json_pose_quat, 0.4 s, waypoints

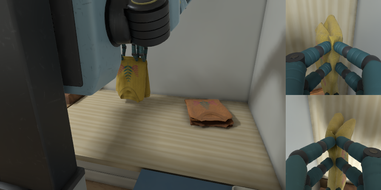R 556 -68 253, 22 0 -97, -97 2 -22, 0, tips 19 -5 131, 19 11 133, -19 10 132, -19 -7 131. L 558 46 253, 23 0 -97, 97 -2 23, 0, tips 19 7 131, 19 -9 132, -19 -9 131, -19 9 132. Base. Camera -401 -365 465, 89 27 -38, 28 -96 -2
{"right": {"position": [0.556, -0.068, 0.253], "rotation": [0.079, -0.696, 0.709, -0.081], "gripper": 0.000, "thumb": [0.019, -0.005, 0.131], "index": [0.019, 0.011, 0.133], "middle": [-0.019, 0.010, 0.132], "ring": [-0.019, -0.007, 0.131]}, "left": {"position": [0.558, 0.046, 0.253], "rotation": [0.081, 0.708, 0.697, 0.081], "gripper": 0.000, "thumb": [0.019, 0.007, 0.131], "index": [0.019, -0.009, 0.132], "middle": [-0.019, -0.009, 0.131], "ring": [-0.019, 0.009, 0.132]}, "base": [0.000, 0.000, 0.000]}

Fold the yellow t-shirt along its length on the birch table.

{"right": {"position": [0.577, -0.069, 0.243], "rotation": [0.088, -0.692, 0.711, -0.090], "thumb": [0.018, 0.026, 0.109], "index": [0.019, -0.036, 0.095], "middle": [-0.019, -0.034, 0.096], "ring": [-0.019, 0.035, 0.096]}, "left": {"position": [0.580, 0.046, 0.243], "rotation": [0.089, 0.709, 0.694, 0.087], "thumb": [0.018, -0.023, 0.111], "index": [0.019, 0.035, 0.095], "middle": [-0.019, 0.033, 0.097], "ring": [-0.019, -0.035, 0.095]}, "base": [0.000, 0.000, 0.001]}
